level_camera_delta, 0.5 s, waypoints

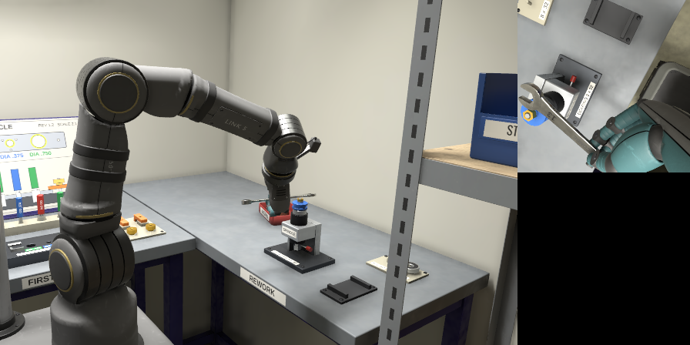R 41 301 975, -22 34 91, 14 94 -32, 0, tips 13 32 104, 21 43 105, 5 43 105. Base. Camera 466, 1 24 97, 100 -4 0

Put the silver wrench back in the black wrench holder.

R621582438440474464501t504531483i494484492m499484490 B500500500
